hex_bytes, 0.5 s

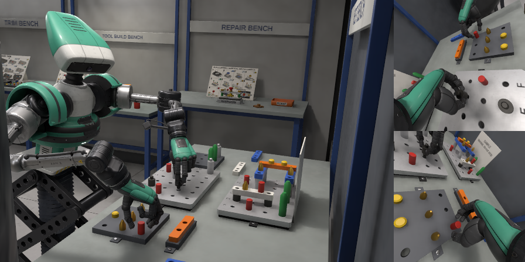R -129 478 909, -1 100 1, 94 1 34, 32, tips 15 24 124, 24 71 125, 6 71 125, -10 40 66, -21 39 60. L -44 459 1188, 1 100 -1, -33 1 94, 17, tips 14 -30 123, 24 -61 125, 6 -63 125, -10 -43 56, -22 -42 51. Base. Camera 504, 1 24 97, 100 -4 0

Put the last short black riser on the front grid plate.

800800800800800800AAF8008008008008008008008008008008008008008008007FD7FF8B5800800800F95800800800800800800800800800800800800800800800800800800
